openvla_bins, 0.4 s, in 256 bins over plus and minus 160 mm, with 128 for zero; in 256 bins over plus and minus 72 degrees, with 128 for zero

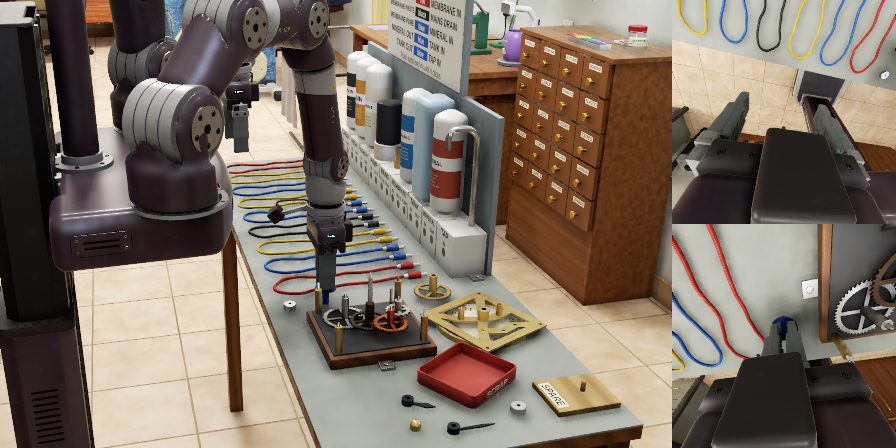R -19 103 1504, -1 93 37, 25 36 -90, 11. L -201 -171 1670, -1 93 37, 29 36 -89, 94. Base. Camera 711, 1 -93 -38

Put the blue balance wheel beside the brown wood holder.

128 126 128 128 128 128 68 128 128 128 128 128 128 255 128 128 128
